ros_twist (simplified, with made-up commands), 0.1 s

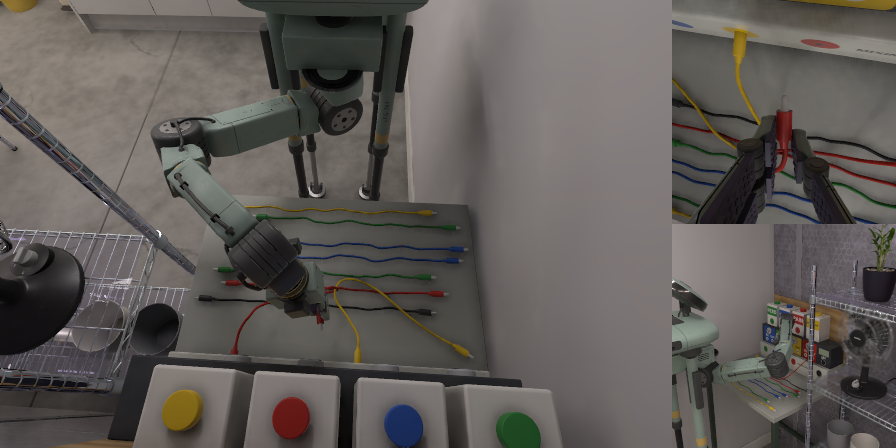R 706 -3 124, 5 24 -97, 17 -96 -22, 12. Base. Camera 865 54 802, -45 -4 -89, -6 100 -2

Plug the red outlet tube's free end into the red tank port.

twist: {linear: {x: 0.052, y: -0.039, z: -0.101}, angular: {x: 0.12, y: 0.03, z: -0.43}}
gripper: {position: 0.000}
cmd_vel: {linear: {x: 0.000, y: 0.000}, angular: {z: 0.00}}
